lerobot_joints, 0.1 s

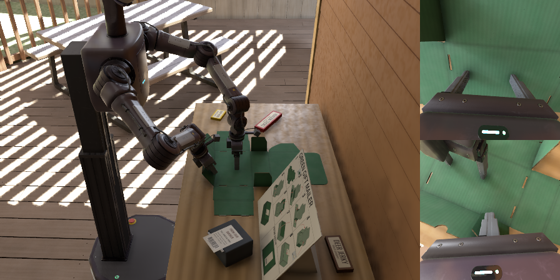R joints 55 45 -100 113 -33 -48 102, 401 -82 841, 41 18 -89, 46 -89 3, 0. L joints 74 7 -111 63 -62 -4 148, 498 28 815, 1 0 -100, 0 -100 0, 90. Torso joints 821. Base. Camera 467 -1478 1950, -5 83 -56, 100 4 -2
{"right_j1.pos": 54.8, "right_j2.pos": 45.2, "right_j3.pos": -99.6, "right_j4.pos": 112.6, "right_j5.pos": -33.2, "right_j6.pos": -48.0, "right_j7.pos": 101.7, "right_grip.pos": 0, "left_j1.pos": 74.0, "left_j2.pos": 6.6, "left_j3.pos": -111.2, "left_j4.pos": 62.6, "left_j5.pos": -62.2, "left_j6.pos": -4.4, "left_j7.pos": 147.9, "left_grip.pos": 81, "t1.pos": 820.7, "forward.pos": 0.0, "left.pos": 0.0, "turn_left.pos": 0.0}

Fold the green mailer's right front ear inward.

{"right_j1.pos": 54.6, "right_j2.pos": 45.8, "right_j3.pos": -97.2, "right_j4.pos": 112.1, "right_j5.pos": -35.4, "right_j6.pos": -46.9, "right_j7.pos": 109.5, "right_grip.pos": 0, "left_j1.pos": 72.9, "left_j2.pos": 6.0, "left_j3.pos": -111.8, "left_j4.pos": 61.4, "left_j5.pos": -61.4, "left_j6.pos": -4.2, "left_j7.pos": 147.4, "left_grip.pos": 82, "t1.pos": 819.2, "forward.pos": -0.1, "left.pos": -0.1, "turn_left.pos": 0.0}
